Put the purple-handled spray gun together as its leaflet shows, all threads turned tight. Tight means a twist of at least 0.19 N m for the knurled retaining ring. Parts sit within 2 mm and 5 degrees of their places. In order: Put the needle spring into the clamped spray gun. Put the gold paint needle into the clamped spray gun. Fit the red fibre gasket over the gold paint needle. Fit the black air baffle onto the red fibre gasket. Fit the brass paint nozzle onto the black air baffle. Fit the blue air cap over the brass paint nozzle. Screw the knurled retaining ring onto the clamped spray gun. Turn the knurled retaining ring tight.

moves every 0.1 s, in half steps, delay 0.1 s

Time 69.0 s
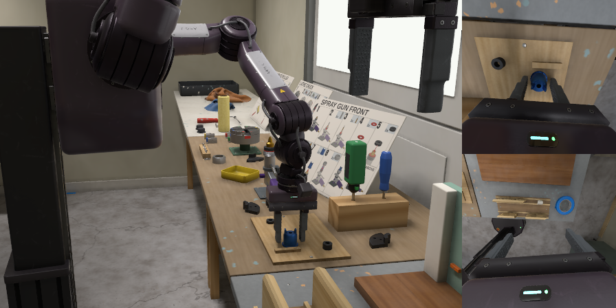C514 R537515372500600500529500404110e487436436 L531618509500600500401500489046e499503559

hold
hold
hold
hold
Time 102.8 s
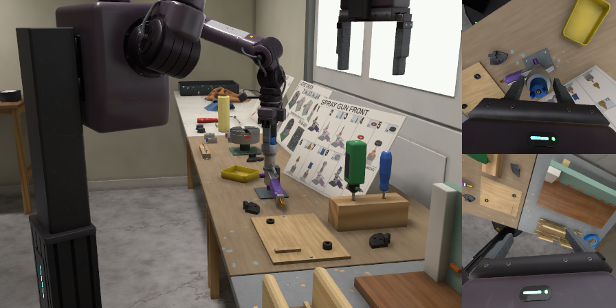C514 R557515459500600500556500417110e489436504 L526586605500600500516500599060e460491629

L496500500500396500500e503508499
L496498499500396500500e504500495
L496498499500396500500e504502495
L498498499500396500500e504502495
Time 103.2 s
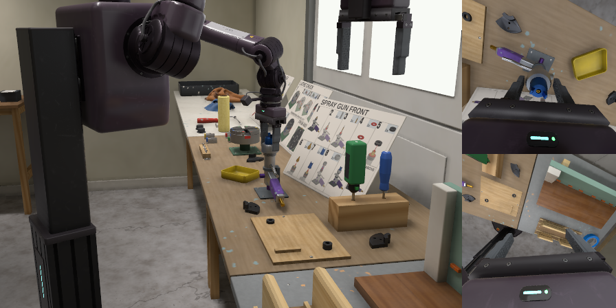C514 R557515459500600500556500417110e489436504 L526586605500600500449500586060e460492629

L497500501500396500500e503504497
L496498500500396500500e503504497
L496500500500396500500e503504497
L496500500500396500500e503502497
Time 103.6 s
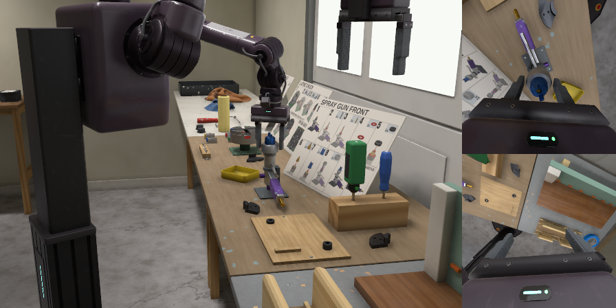C514 R557515459500600500556500417110e489436504 L526586605500600500403500524060e460492629

L496498500500396500500e504498495
L498498499500396500500e504502495
L498498499500396500500e504502495
L496498500500396500500e504500495
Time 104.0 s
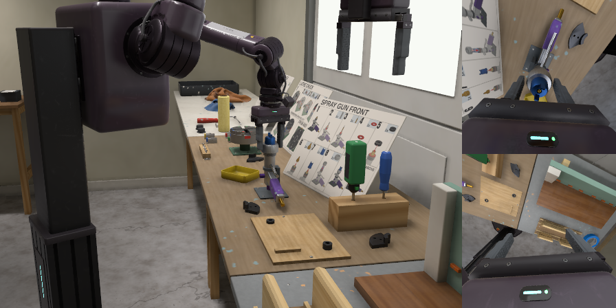C514 R557515459500600500556500417110e489436505 L526586605500600500421500439060e460492629

L496498500500396500500e503502497
L496500500500396500500e504500495
L497500501500396500500
L497498501500398500500e503504497
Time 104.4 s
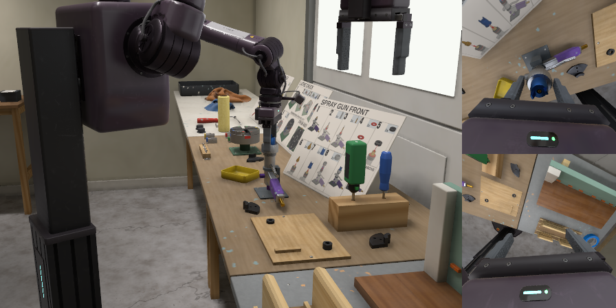C514 R556515459500600500556500417110e489436505 L526586605500600500478500402060e460492629

L496498500500406500500
L496498499500422500500e503508499
L496500500500454500500
hold
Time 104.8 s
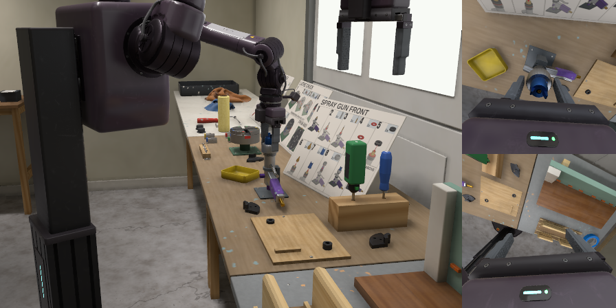C514 R557515459500600500556500417110e489436505 L526586605499600500543500409060e460493629

hold
L497498501500500500485
hold
hold
hold
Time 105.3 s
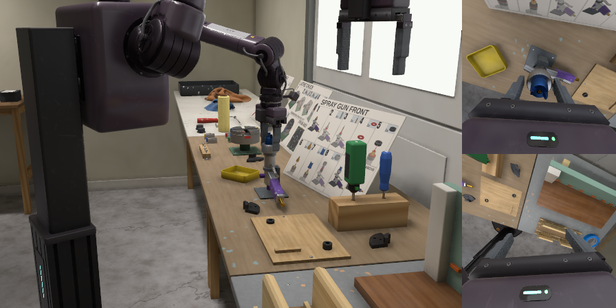C514 R557515459500600500556500417110e489436505 L526586605499600500543500410052e460494629

hold
hold
L496498500501506498492
L496498500501534498500
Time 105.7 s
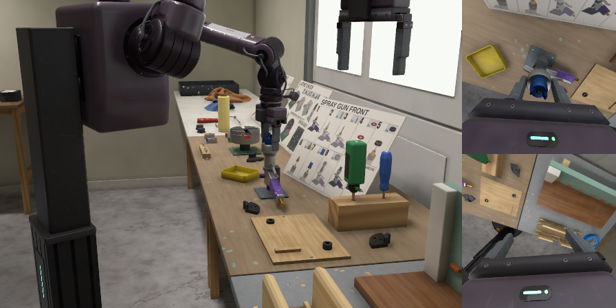C514 R557515459500600500556500417110e489436505 L526586605500600500543500410051e460494629

L496498500500566500500
L496500500500586500500
L496500500500598500500e506476485
L495500502500604500500
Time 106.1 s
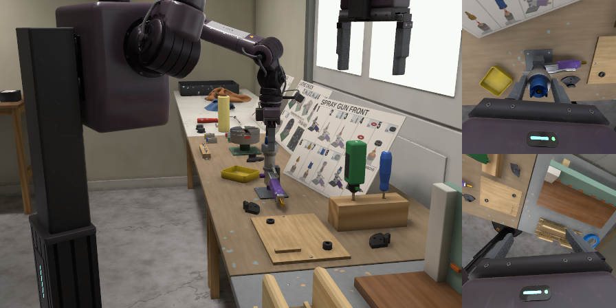C514 R556515459500600500556500417110e489436505 L526586605500600500482500402051e460489628

L495500502500606500500
L495500502500604500500e505472481
L495500502500604500500
L497500503500606500500
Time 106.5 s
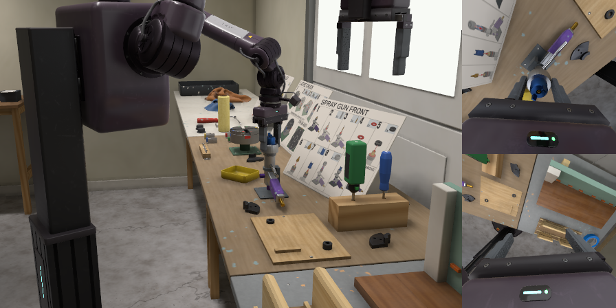C514 R557515459500600500556500417110e489436505 L526586605500600500417500444051e460483625

L497500503500606500500e506488485
L497500503500604500500e505498491
L497498503500604500500e505498493
L497498503500604500500e505500493
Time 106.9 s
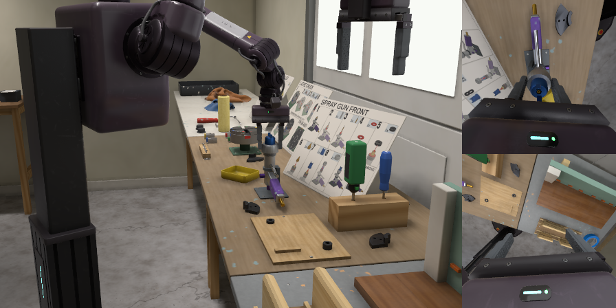C514 R557515459500600500556500417110e489436505 L526586604500600500402500521051e461481623

L497498503502604501500e504504495
L497498503500606500500e504502495
L497498503500606500500e504502495
L497498503501604498500e505506498
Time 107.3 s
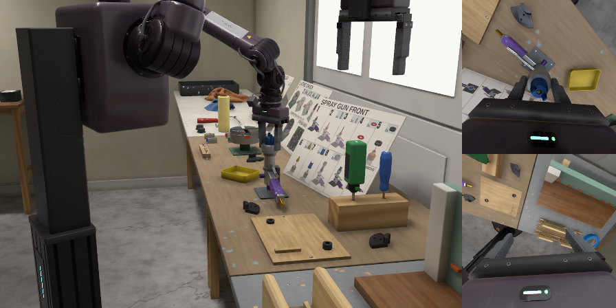C514 R557515459500600500556500417110e489436505 L526586605500600500447500585051e461481623

L497498503501604498500e504506500
L499498502501604498500e504502495
L499498502501604498500e504502495
L497498501501606498500e503504499
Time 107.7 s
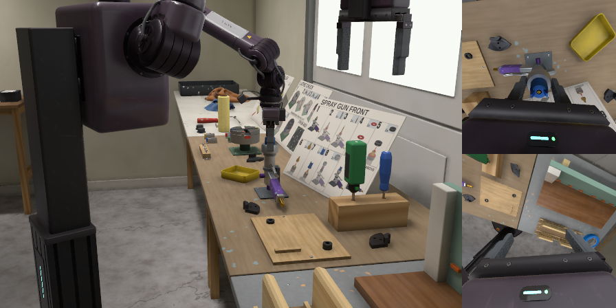C514 R556515459500600500556500417110e489436505 L526586605500600500514500599051e461481623

L497498501500606500500e503504499
L497498501500604500500e503504497
L497498501500604500500e504502495
L497498501500604500500e504500495
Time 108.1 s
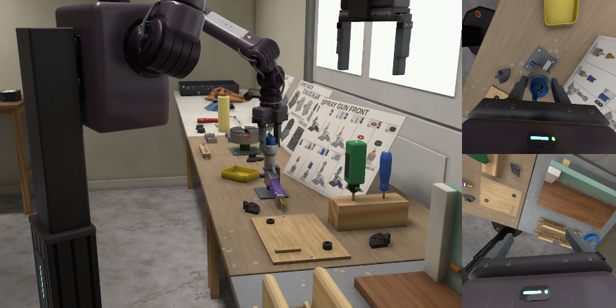C514 R557515459500600500556500417110e489436505 L526586605500600500586500551051e461481623

L497500501500606500500
L497500501500606500500e505486482
L497500501500602500500
L497500501500594500500
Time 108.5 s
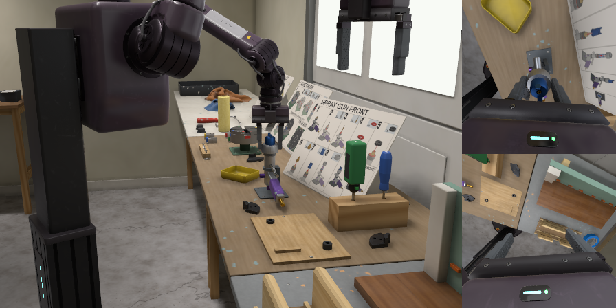C514 R556515459500600500556500417110e489436505 L526586605500600500597500474051e461477620

L496500500500578500500
L496498500500546500500
L496498500500516500500
hold
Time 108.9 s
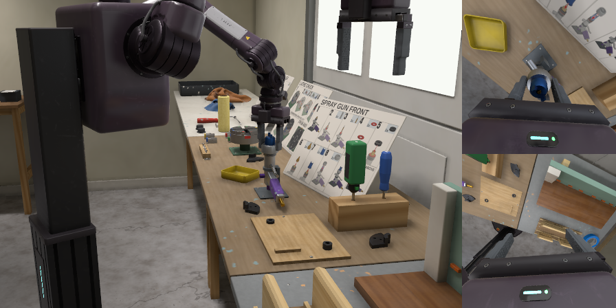C514 R557515459500600500556500417110e489436505 L526586605500600500580500440051e461475617

hold
L496498500500500500510
L496498500500500500509
hold
hold
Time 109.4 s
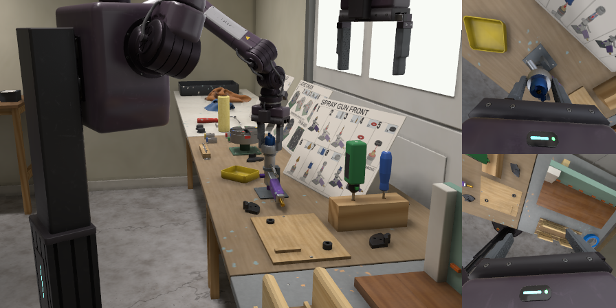C514 R557515459500600500556500417110e489436505 L526586605500600500580500440060e461475617

hold
hold
L498500499500482500500
L498500499500450500500
L497498501500422500500
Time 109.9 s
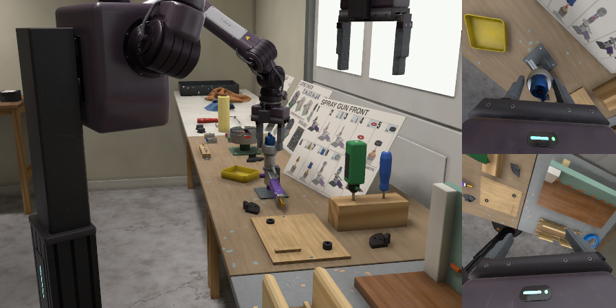C514 R557515459500600500556500417110e489436504 L526586605500600500583500444060e461475618

L497498503501408498500
L496500500500402500500
L496500500500400500500
L497498501500398500500
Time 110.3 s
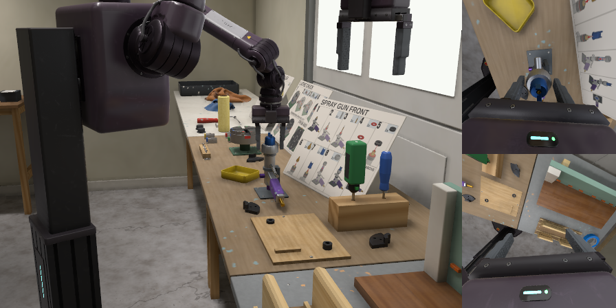C514 R556515459500600500556500417110e489436504 L526586605500600500599500517060e461482623

L497498501500398500500
L496500499500400500500
L496500500501400498500
L497498501501400498500
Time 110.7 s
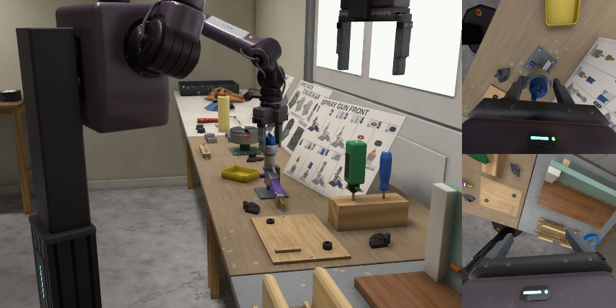C514 R557515459500600500556500417110e489436504 L526586605500600500559500581060e460488627

L497498501500398500500
L496498499500398500500
L496500500500400500500e505510498
L496500500500400500500e504500495
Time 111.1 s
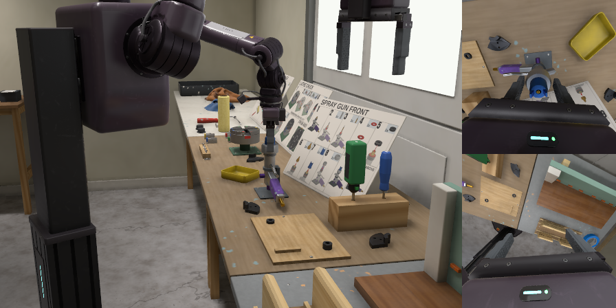C514 R557515459500600500556500417110e489436504 L526586605500600500485500599060e460492629

L498498499500398500500e505498493
L496498500500398500500
L496498500500400500500e503504497
L496500500500400500500e505496493
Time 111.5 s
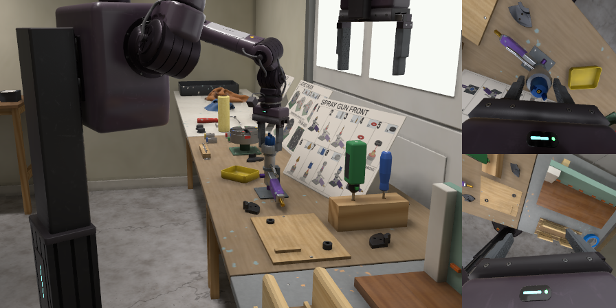C514 R557515459500600500556500417110e489436504 L526586605500600500420500561060e460493629

L497498501500398500500e504500495
L497498501500398500500e504500495
L496498500500400500500
L496498499500400500500e503504497
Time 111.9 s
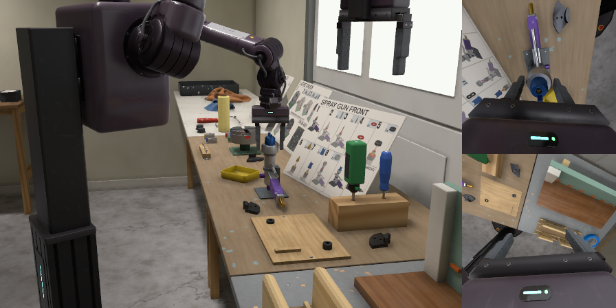C514 R557515459500600500556500417110e489436505 L526586605500600500401500488060e460493629

L496500500500398500500e504500495
L497498501500398500500e505498493
L498500499500400500500e504502495
L498498499500400500500e503504497
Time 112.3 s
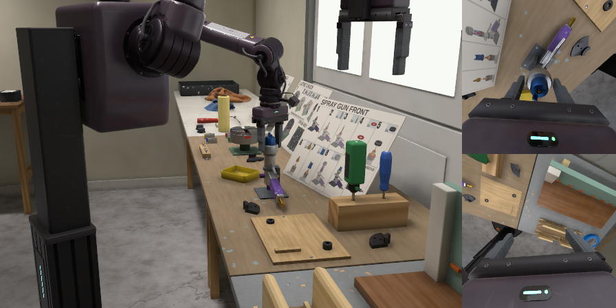C514 R556515459500600500556500417110e489436504 L526586605500600500437500422060e460493629

L496498500500398500500e500502500
L496500500500404500500e501500498
L496498500500414500500
L496498500500436500500e503504497
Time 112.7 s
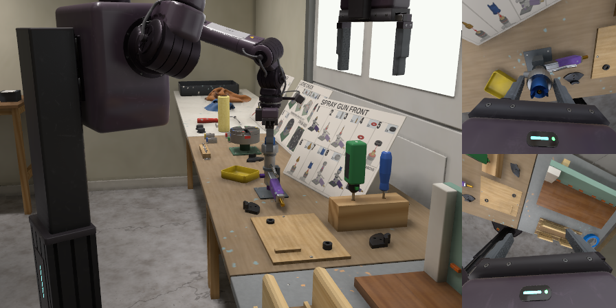C514 R557515459500600500556500417110e489436504 L526586605500600500498500400060e460493629

L497500501500470500500
hold
L496498499
L496498500500502500485
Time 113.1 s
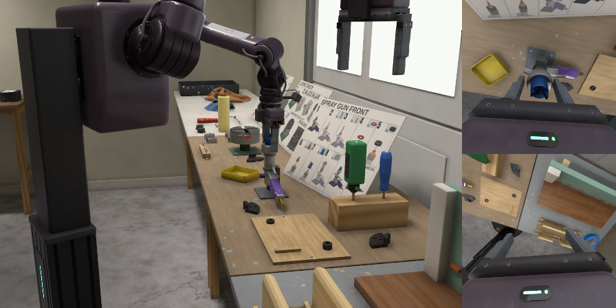C514 R557515459500600500556500417110e489436504 L526586605499600500527500404060e460493629

hold
hold
hold
hold
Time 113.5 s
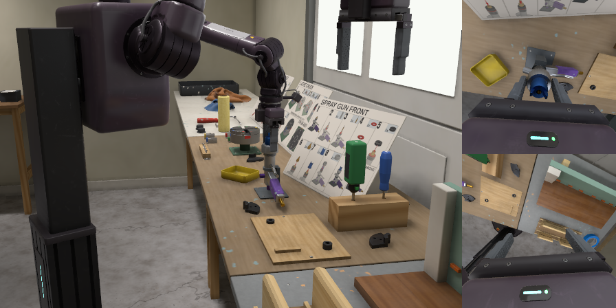C514 R557515459500600500556500417110e489436504 L526586605499600500526500404051e460493629

hold
L497498501501518498492
L497498501501548498500
L497498501500576500500
